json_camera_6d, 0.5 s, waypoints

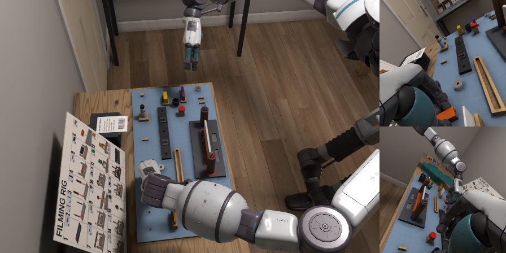R 11 -250 1428, -5 76 65, -16 64 -75, 32, tips 21 31 154, 33 84 155, 9 84 154. L -130 203 1272, -5 54 84, 42 78 -47, 16, tips 21 -39 153, 34 -74 155, 9 -76 154. Base. Camera 1167, 1 -61 -79
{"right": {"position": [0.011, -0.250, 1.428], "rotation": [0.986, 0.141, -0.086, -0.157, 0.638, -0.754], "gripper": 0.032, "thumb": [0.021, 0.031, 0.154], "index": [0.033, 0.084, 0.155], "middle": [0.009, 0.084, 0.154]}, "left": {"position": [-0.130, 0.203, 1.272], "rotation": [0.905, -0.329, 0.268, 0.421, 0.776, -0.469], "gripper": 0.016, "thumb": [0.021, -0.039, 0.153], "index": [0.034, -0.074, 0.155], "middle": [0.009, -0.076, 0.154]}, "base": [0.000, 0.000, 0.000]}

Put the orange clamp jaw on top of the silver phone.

{"right": {"position": [0.012, -0.250, 1.427], "rotation": [0.986, 0.141, -0.086, -0.157, 0.638, -0.754], "gripper": 0.033, "thumb": [0.021, 0.031, 0.153], "index": [0.033, 0.084, 0.155], "middle": [0.009, 0.083, 0.154]}, "left": {"position": [-0.130, 0.198, 1.267], "rotation": [0.905, -0.329, 0.268, 0.421, 0.777, -0.468], "gripper": 0.002, "thumb": [0.022, -0.048, 0.151], "index": [0.033, -0.069, 0.153], "middle": [0.009, -0.072, 0.153]}, "base": [0.000, 0.000, 0.000]}
